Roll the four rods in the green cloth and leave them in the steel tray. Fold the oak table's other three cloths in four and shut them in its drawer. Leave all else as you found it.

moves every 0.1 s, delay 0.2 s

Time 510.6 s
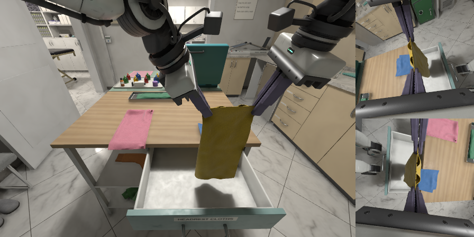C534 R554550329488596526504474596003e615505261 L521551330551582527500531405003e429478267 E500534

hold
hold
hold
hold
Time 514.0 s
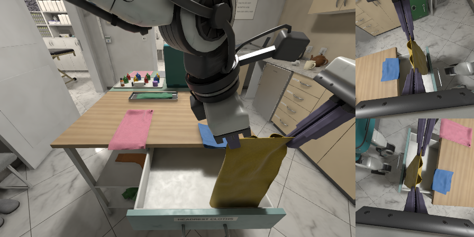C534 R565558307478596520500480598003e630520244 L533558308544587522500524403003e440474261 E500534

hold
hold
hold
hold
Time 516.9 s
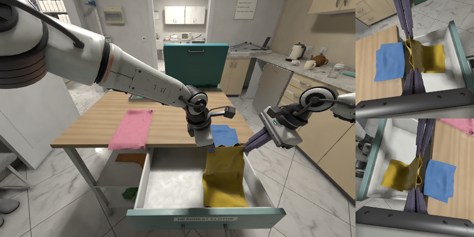C534 R565602342466591523501476597003e624529263 L533602343536591522499524403003e452507293 E500534

Le499503502
hold
hold
hold
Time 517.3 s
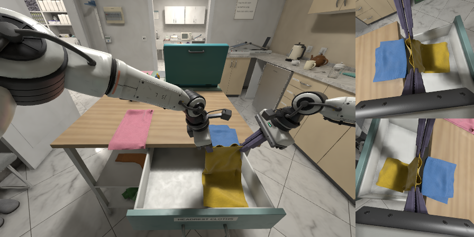C534 R565604345466591523501476597003e623530264 L533604345536591522499524403003e452510294 E500534

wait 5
R500503496499500500500 L499504497
R499508492 L498508493499500500500e497503502
R499512489499500500500 L497512491e494507504
R499514487498500500500 L497514489498500500500e496506503
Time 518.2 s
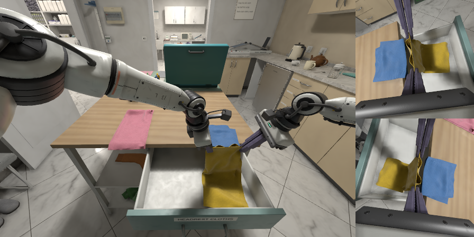C534 R565606344466591523501476597003e624530264 L533606344536591522498524403003e452511295 E500534

R499515485498500500500 L498514488e499504502
R499515485498500500500 L497515487498500501500e501502501
R498515484498500500500 L497516487497499501500
R498516483497500500500 L497517486497499501500
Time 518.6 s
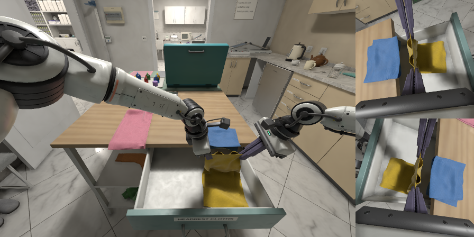C534 R564612338466592521501478598003e625532262 L532612339536591520499522402003e451512296 E500534

R498517482497500500500 L497517484497500501500e499506503
R498518481497500500500 L497517483497500501500e497509504
R498518480496500500500 L497518483497500501500
R498519479496500500500 L497520483496500501500
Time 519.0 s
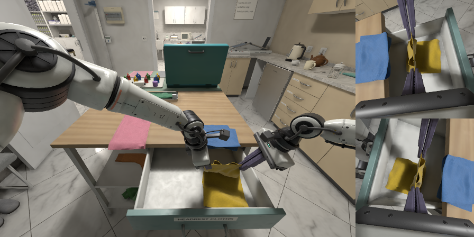C534 R563619331466592517501482598003e627535260 L531619333535592516499517402003e451515297 E500534

R498521479496500500500 L497521482496500500500e498512505
R497523479496500500500 L497523481496500500500e496515506
R497523479496500500500e503511497 L497523481497500500500e496515505
R498521480497500500500 L497521482497500500500e496516505
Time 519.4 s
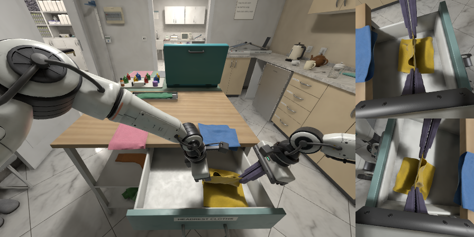C534 R562628322466593512501488599003e627537259 L530628325534593511499512401003e451520298 E500534

R499518482497500499500 L498518485497500501500e497515504
R499515485497500499500 L498515487e498515504
R499512488497500499500 L498512489499500501500e498511503
R500509491498500499500 L498509492499500501500e499508502
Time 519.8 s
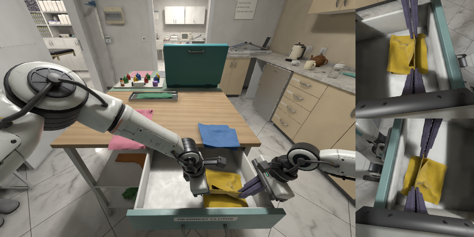C534 R561637314466594508501492600003e628540258 L529637318533594507499508400003e450526300 E500534

R500505495 L499505496
hold
hold
hold
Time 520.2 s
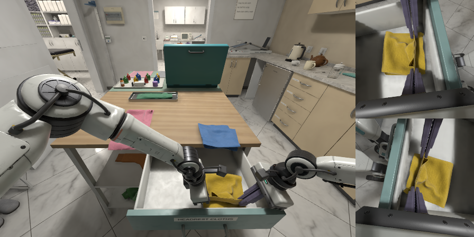C534 R560641310467594506501494600003e628541259 L528641315533594506499507400003e449529301 E500534

R501500500500500500519 L499500500500500501523
hold
hold
hold
hold
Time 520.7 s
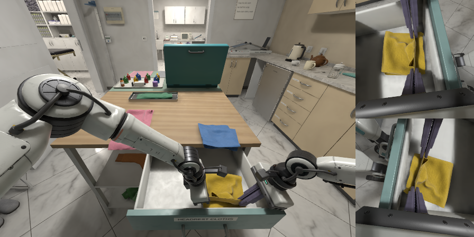C534 R561641310467594506501494600011e628541258 L528641315532595506499507400011e450529301 E500534

hold
L501500500
R499500500
hold
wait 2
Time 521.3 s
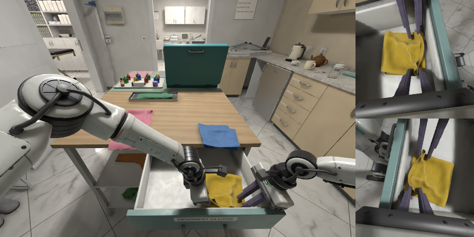C534 R560641310467594506501494600022e628541258 L528641315532595506499507400026e450529301 E500534

R501495500 L498495499
R502489500 L497489499
R502485500 L496485499
R503484500 L495484498
R503483500 L496482498
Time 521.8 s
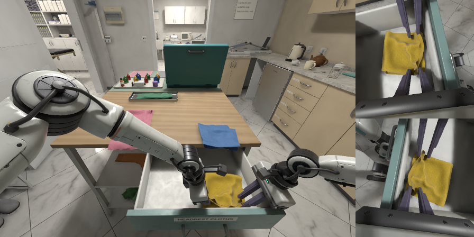C534 R561637310467594506501494600022e629540256 L527638315532595506498507400026e448526300 E500534

R503481500500500500507 L498480499500500500506
R503478504502500500500 L499479502502500500500
R503476508505500500514 L499476506505500500512
R503473512509499500500 L500473509508500500500
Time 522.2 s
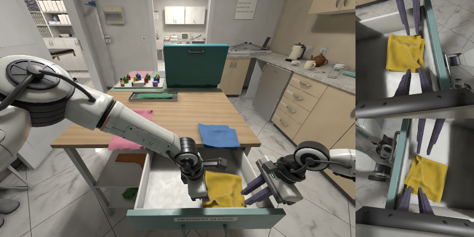C534 R562629311467594506501494600022e630539252 L526629314532595507499507400026e445519299 E500534

R504471517512500500507 L501471513511500500518
R504471519513500500500 L501471514513500500500
R504473519514500500507 L501473514513500500506
R503476517512500500500 L501477513512500500500e512473482
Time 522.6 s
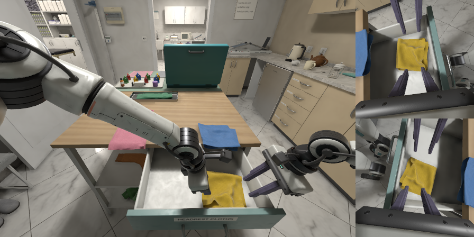C534 R564617317467592520501479598043e633538246 L526617319532593520499522402044e446507294 E500534

R502482513509500500500 L500482510509500500500e510479485
R501490508506500500500 L500490506505500500500e505490492
hold
hold
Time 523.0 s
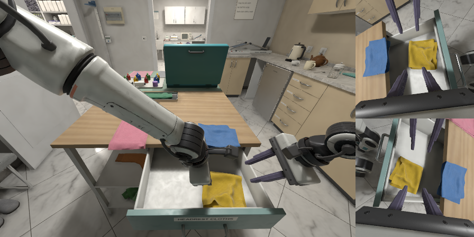C534 R565608323468588535501463593050e634538241 L526608324533588534499537407050e450498288 E500534

hold
R500494504503500500503 L501494504503500500503e498500501
R500488509506500501505 L503488509507500500505e496500501
R499484512509500501500 L504484512509500500500e499497497
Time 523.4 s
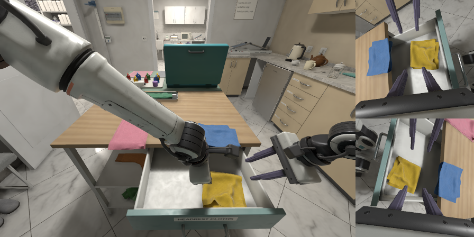C534 R565606324468587538501461592050e634538241 L527606325533587537499539408050e449498288 E500534

R499482514511499501505 L505481514510500499508
R500479515512499501500 L505478516512501499500
R500477517513500501500 L505477517513501499500
R499476518514500501500 L506476517514500499500
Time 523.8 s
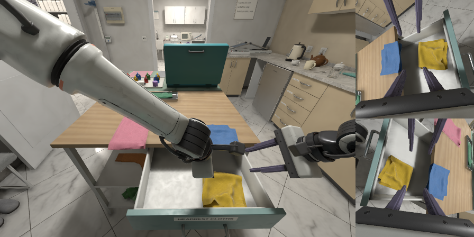C534 R565598330466580550501447585058e635539238 L529598331534580550499553415058e450495285 E500534

R499475518514499501505 L506475518515500499505
R499475518514499501500 L506475519514501500500e506495495
R499476518514499501500 L506475519514501500500e506495495
R500476518514499501500 L506475518514501499500e505498497
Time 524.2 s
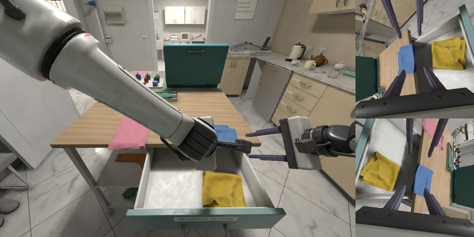C534 R565587338465567566501430571063e635540235 L531587339535567565499570428063e452493283 E500534

R500477517513500501505 L506477516513501499505
R500480515512500501500 L505479515512500499500
R499482514511499500500 L504482514511500499500e500504504
R500485512509499500500 L504485511509501500500e499505505
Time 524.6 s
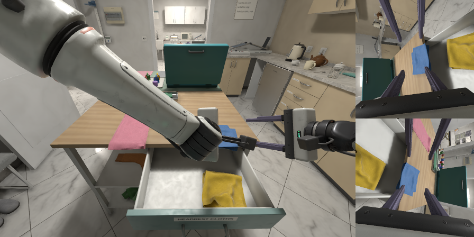C534 R565577346464552577501417556068e635540234 L534577346537552577499583444068e453492282 E500534

R500488509507500501500 L503488509507501500500e500502502
R500493505504500501500 L501493505
R500498501501500500503 L500498502501500500503
hold
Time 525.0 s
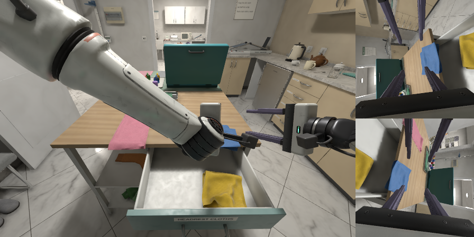C534 R565572350463543582501412547068e635540234 L535572350538544581499588453068e453494283 E500534

L500500500
hold
hold
hold
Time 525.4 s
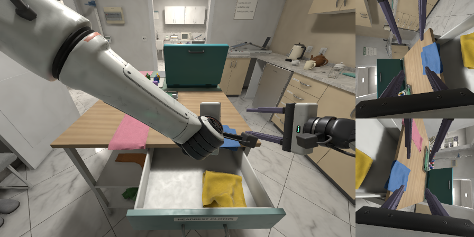C534 R565572350463544582501412547071e635540235 L535571350538544581499588453071e453494283 E500534

R500502500 L500502500
R500506500e500504500 L500506500e500507500
R500513500e500512500 L500513500e500514500
R500519500e500519500 L500519500e500519500
R500525500e500521500 L500523500e501523502
R500525500e500521500 L500525500e501524503
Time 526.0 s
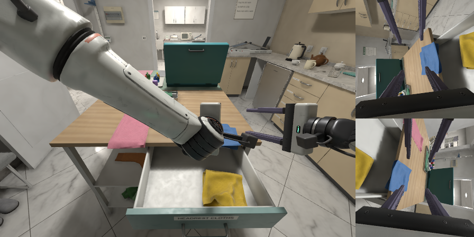C534 R565572350463544582501412547071e635541235 L535572350538544581499588453071e453495284 E500534

R500522500e500520500 L500522500e501522501
R500521500e500520500 L500521500e501521500
R500520500e500520500 L500521500e501521500
R500519500e500520500 L500520500e501521500
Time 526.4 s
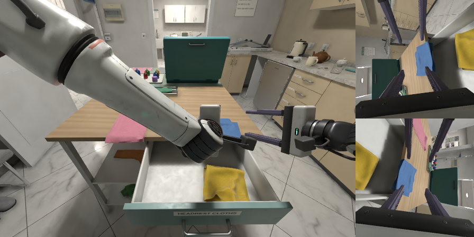C534 R565574350463544582501412547071e635541235 L535573350538544581499588453071e454496284 E500534

R500519500e500521500 L500519500e500520500
R500519500e500520500 L500518500e500519500
R500519500e500519500 L500519500e500519500
R500518500e500519500 L500519500e500519500
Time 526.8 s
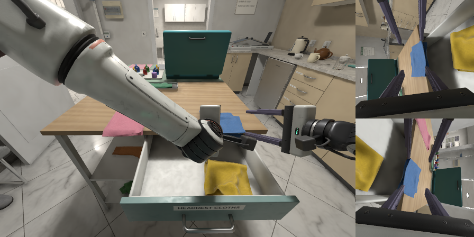C534 R565574350463544582501412547071e635541235 L535573350538544581499588453071e454496284 E500534

R499519500e500519500 L500519500e501519500
R500518500e500518500 L500518500e500518499
R500514500e500518500 L500514500e499516497
R500507500e500513500 L500507500e499510497
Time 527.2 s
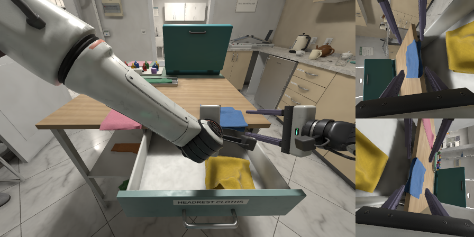C534 R565574350463544582501412547071e635541235 L535573350538544581499588453071e454496284 E500534

hold
R500500500
hold
hold
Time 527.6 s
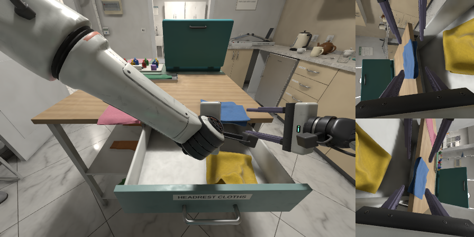C534 R565572350463544582501412547071e635540235 L536571350538544581499588453071e453493283 E500534

R500501501
R499505504 L500503504
R498510509 L499506509
R498512512 L499507512501499499500e496513511
R498511514501500500500 L500506514e493517514
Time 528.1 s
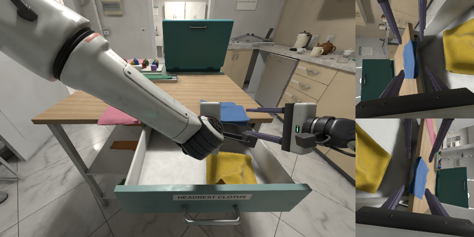C534 R565573351463544582501412547071e635539237 L535572351538544581499588453071e453495285 E500534

R499508516 L500505516500500500500e494514511
R500504517500500500497 L500504517500501500497e497509507
R500501515 L500502515500500500500
R500500512500500500491 L500501512500500500491
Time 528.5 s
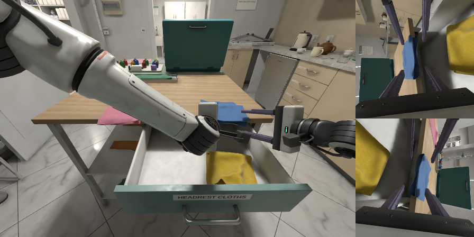C534 R564577358463543582500411547071e633538243 L535575358538543582500588453071e451501289 E500534

R500497505 L500499506
R500495499500500500484 L499497501500500500484
R500492497 L500495499
R500491497500500500492 L500495499500500500494
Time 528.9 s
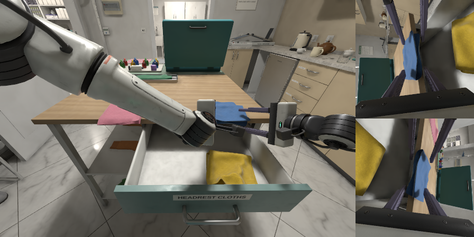C534 R564577361463543582500412547055e633537245 L535575362538543582500588453055e451501290 E500534

R500492499 L500495499
R500494501500500500491 L500496500500500500493
R500496502 L500497500
R500496502 L500497501
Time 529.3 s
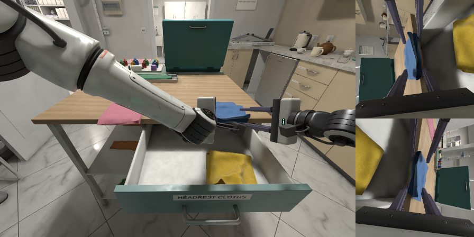C534 R564573361463543582501412547038e633537245 L535573362538543582500588453042e451500289 E500534

hold
hold
R500500500 L500500500
hold
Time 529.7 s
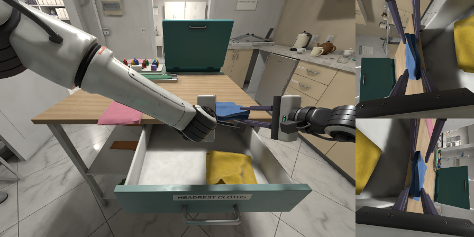C534 R564572361463543582500412547038e633536245 L535572362538543582500588453042e451500289 E500534

R500500500500500500490 L500500500500500500460
R500500500500500500490 L500500500500500500460
R500500500500500500490 L500500500500500500460
L500500500500500500462
R500500500500500500490
R500500500500500500490
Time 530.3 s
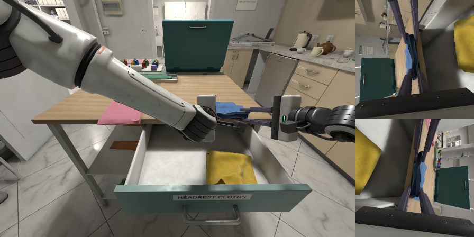C534 R564572361463543582500412547028e633536245 L535572362538543582500588453005e451500289 E500534

R500500500500500500491
R500500500500500500491
R500500500500500500491
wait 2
R500500500500500500492
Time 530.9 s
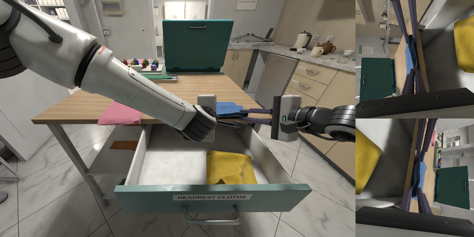C534 R564572361463543582500412547015e633536245 L535572362538543582500588453005e450500289 E500534

R500500500500500500492
R500500500500500500493
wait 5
R500493500498500500500 L500494499497500500500
R501486500494500500500 L500487499494500500500
R500481499492500500500 L499481499491500500500
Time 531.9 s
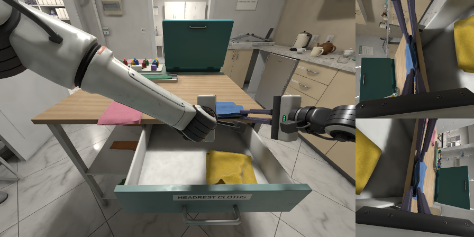C534 R564571361463545582500412548014e633536245 L535571362538545581500588452005e450499288 E500534

R500478499490500500500e495483507 L499479498490500500500e499480484
R500476498489500499500e494482509 L500476498490500500500
R500476498489500499500e493482510 L500476498489500500500
R500479498490501500500 L501478498489500500500
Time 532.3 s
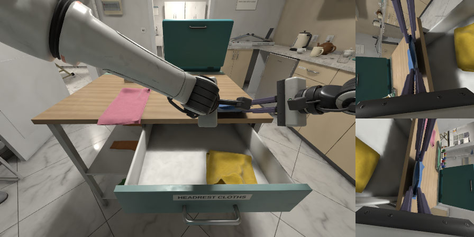C534 R564561361463556574500420560006e631529249 L535561361538556574500580440005e449491282 E500534

R499481497490501500495 L500481497490500500500
R498483496490500500500 L498485494490500500500
R495484494491500500500 L495486493491500500500
R491486491491500500500 L491487491491501500500
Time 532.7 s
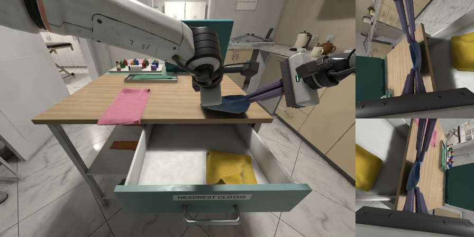C534 R564553359463567564500431572006e627522253 L535552360537567564500569428004e445491282 E500534

R488487489492500500500 L488488489491501500500
R486490490492500500500 L486490489492500500500
R485494491493500500500 L485493490493500500500
R483498491494500500500 L483498491493500500500
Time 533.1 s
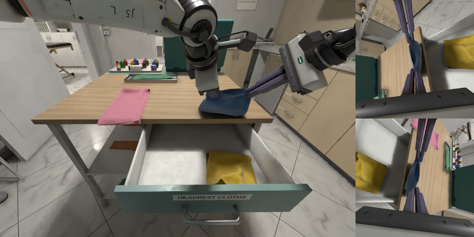C534 R559547355463575555500441581004e623517257 L530547355538575555500559420004e438491283 E500534

R480501492494500500500e490488507 L480502492494500500500
R476505493494500500500 L476505493495500500500
R473507493495500500500 L473507493495500500500e478501497
R470509493495500500500 L470509493494500500500
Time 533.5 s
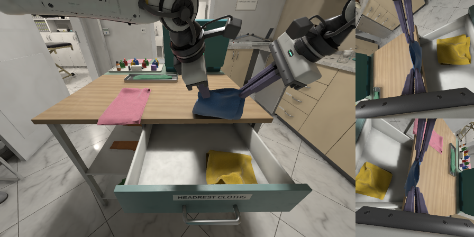C534 R550547352463580548501448586004e619512261 L521547352538579548499552415004e429492283 E500534

R468510493495500500500 L468509493495500501500
R466511493496500500500 L466511494495500500500
R466511493496500501500 L466512494495500500500
R467510494496500501500 L466512494496499501500
